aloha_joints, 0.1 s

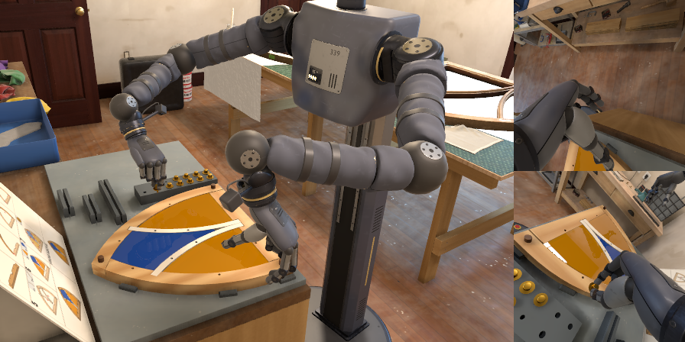R joints 54 54 -68 87 107 -66 -72, 497 -230 106, -1 3 -100, -4 100 3, 1, tips 15 35 124, 16 57 125, 7 45 63, -10 42 56, -22 40 52. L joints 67 38 -61 78 62 -115 154, 585 290 200, 18 -29 -94, 49 -80 34, 83, tips 4 25 116, 21 -73 126, 2 -74 126, -10 -40 67, -22 -39 60. Torso joints 830. Base. Camera 1041 787 761, -59 -66 -47, -76 65 3
[1.176, 0.657, -1.073, 1.367, 1.078, -2.009, 2.684, 0.87, 0.004, 0.025, 0.116, 0.021, -0.073, 0.126, 0.002, -0.074, 0.126, -0.010, -0.040, 0.067, -0.022, -0.039, 0.060, 0.944, 0.934, -1.188, 1.515, 1.869, -1.147, -1.263, 0.01, 0.015, 0.035, 0.124, 0.016, 0.057, 0.125, 0.007, 0.045, 0.063, -0.010, 0.042, 0.056, -0.022, 0.040, 0.052, 0.830, 0.000, 0.000, 0.000]

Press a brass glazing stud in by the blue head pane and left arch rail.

[1.176, 0.658, -1.072, 1.368, 1.079, -2.010, 2.684, 0.86, 0.003, 0.025, 0.115, 0.021, -0.073, 0.126, 0.002, -0.074, 0.126, -0.010, -0.041, 0.066, -0.021, -0.039, 0.059, 0.996, 0.793, -1.217, 1.441, 1.763, -1.035, -1.034, 0.00, 0.016, 0.047, 0.120, 0.018, 0.046, 0.121, 0.007, 0.044, 0.063, -0.010, 0.043, 0.056, -0.021, 0.041, 0.051, 0.830, 0.000, 0.000, 0.000]
